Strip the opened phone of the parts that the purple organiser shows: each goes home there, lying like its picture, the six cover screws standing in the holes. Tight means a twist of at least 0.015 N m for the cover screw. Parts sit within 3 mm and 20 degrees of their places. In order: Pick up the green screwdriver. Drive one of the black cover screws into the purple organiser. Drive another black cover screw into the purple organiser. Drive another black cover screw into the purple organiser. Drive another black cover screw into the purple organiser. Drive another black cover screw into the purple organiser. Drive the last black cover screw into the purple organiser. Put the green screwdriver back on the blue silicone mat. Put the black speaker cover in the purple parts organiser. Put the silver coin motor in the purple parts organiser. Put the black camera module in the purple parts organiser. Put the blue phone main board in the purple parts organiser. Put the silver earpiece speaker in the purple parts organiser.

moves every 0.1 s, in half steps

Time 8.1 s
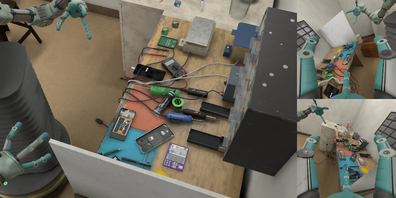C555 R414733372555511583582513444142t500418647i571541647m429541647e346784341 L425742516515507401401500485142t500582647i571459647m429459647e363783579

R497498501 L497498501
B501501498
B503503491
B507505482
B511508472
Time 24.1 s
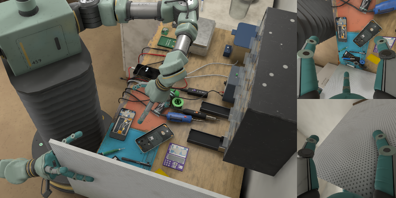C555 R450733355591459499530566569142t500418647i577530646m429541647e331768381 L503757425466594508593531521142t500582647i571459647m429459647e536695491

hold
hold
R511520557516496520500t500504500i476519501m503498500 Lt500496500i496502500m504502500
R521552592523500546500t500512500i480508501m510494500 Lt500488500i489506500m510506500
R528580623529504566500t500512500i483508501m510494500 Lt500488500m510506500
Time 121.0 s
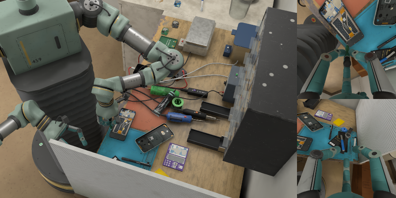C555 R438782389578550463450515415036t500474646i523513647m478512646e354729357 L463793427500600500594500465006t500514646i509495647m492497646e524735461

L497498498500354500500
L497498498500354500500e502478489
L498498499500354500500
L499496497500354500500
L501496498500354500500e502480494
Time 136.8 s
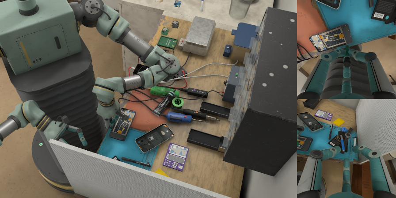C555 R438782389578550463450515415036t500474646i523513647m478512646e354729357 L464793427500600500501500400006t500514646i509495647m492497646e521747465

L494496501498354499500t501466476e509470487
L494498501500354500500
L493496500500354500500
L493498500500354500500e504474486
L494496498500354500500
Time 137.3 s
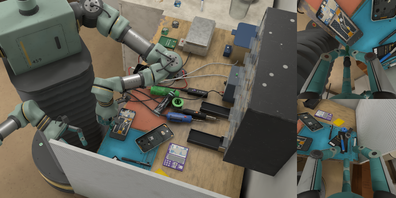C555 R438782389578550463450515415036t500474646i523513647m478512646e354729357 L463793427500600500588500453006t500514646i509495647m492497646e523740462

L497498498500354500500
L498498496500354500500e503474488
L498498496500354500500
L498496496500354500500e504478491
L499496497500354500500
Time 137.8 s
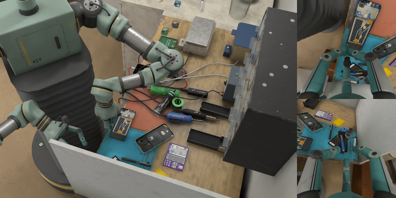C555 R438782389578550463450515415036t500474646i523513647m478512646e354729357 L462793426500600500584500555006t500514646i509495647m492497646e523734459

L501496498500354500500
L503498499500354500500e505480496
L503498499500354500500
L503498499500354500500
L504496501500354500500e504478498
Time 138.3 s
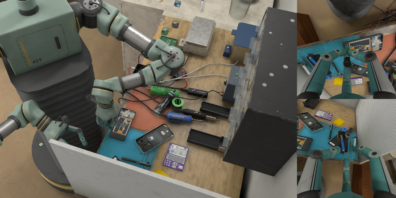C555 R438782389578550463450515415036t500474646i523513647m478512646e354729357 L463793425500600500492500600006t500514646i509495647m492497646e524729458

L504496501500354500500
L503498502500354500500
L503498502500360500500e503484499
L502492504500398500500
L501486503500444500500
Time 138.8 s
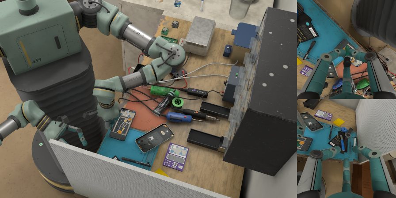C555 R438782389578550463450515415036t500474646i523513647m478512646e354729357 L464793425500600500414500552006t500514646i509495647m492497646e525725458

L499482504
L499484502t501470480i475525475m520517483
L499484502t501474483i479522480m515515487
L499484502t501473483
Lt501473483
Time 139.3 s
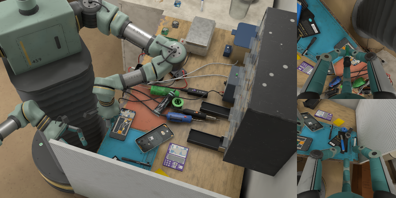C555 R438782389578550463450515415036t500474646i523513647m478512646e354729357 L464790425500600500413500548007t500514646i510495647m492497646e525722457

L499492502t501471481
Lt501471481
Lt501472482
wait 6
L497502501500546500500
L497506501500594500500
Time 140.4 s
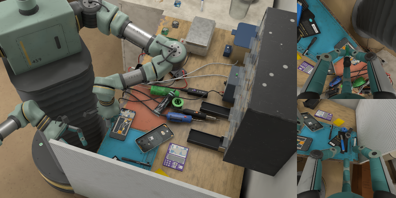C555 R438782389578550463450515415036t500474646i523513647m478512646e354729357 L464789425500600500413500549007t500514646i510495647m492497646e525722457

L497508501500634500500e497536508
L494504501500644500500t501469479i475523476m519517483
L494500501498646499500t501467477i472525472m523519480
L494498501498646499500t501466475i469526468m526520476
L493500503500646500500t501466476e495528504
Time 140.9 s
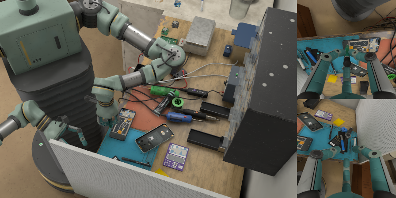C555 R438782389578550463450515415036t500474646i523513647m478512646e354729357 L463791425500600500499500600006t500514646i510495647m492497646e525727458

L493500503500646500500t501466476
L495500504500646500500t501466476e493536507
L495498504500646500500
L496500507500646500500
L496498507500646500500e492532509
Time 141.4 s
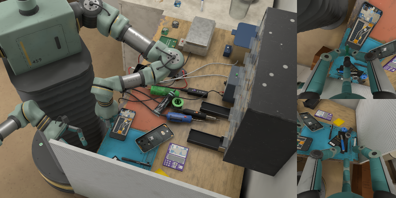C555 R438782389578550463450515415036t500474646i523513647m478512646e354729357 L462791425500600500587500549006t500514646i509495647m492497646e524733459

L498500506500646500500e492536512
L498500506500646500500
L500500507500646500500
L500500507498646499500e491534513
L501498506498644499500
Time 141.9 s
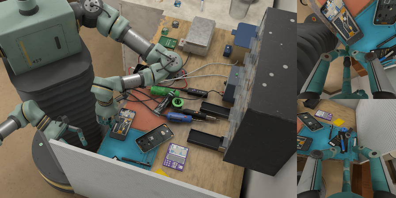C555 R438782389578550463450515415036t500474646i523513647m478512646e354729357 L462791426500600500585500447006t500514646i509495647m492497646e522740462

L501500506500644500500e487540516
L502498504500646500500
L503500502500646500500
L504500501498646499500e487538513
L504500501500646500500
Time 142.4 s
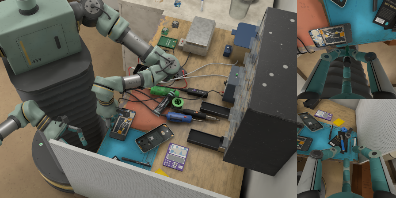C555 R438782389578550463450515415036t500474646i523513647m478512646e354729357 L463792427500600500506500400006t500514646i509495647m492497646e520747465

L504498501500646500500e482544512
L503498499500646500500
L501498498500646500500
L501500498498638499500e477538509
L501500498500598500500
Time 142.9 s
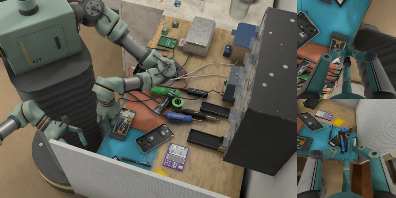C555 R438782389578550463450515415036t500474646i523513647m478512646e354729357 L464792426500600500410500456006t500514646i509495647m492497646e516755467

L500502500500552500500
hold
Lt501470481i475524476m519517484
Lt501474483i479522480m515515487
Lt501474483
Lt501473483
Lt501471481
Lt501471481
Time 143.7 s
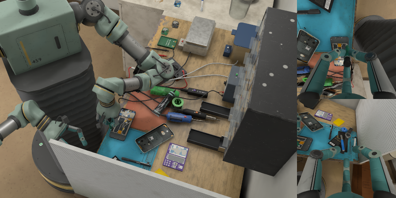C555 R438782389578550463450515415036t500474646i523513647m478512646e354729357 L464793426500600500403500477007t500514646i510495647m492497646e515758467

Lt501472482
Lt501472482
hold
L499498502
L499500502e503498502
L501502503e503496502
L501506503e505496503
L499508502e502500504
L499506502
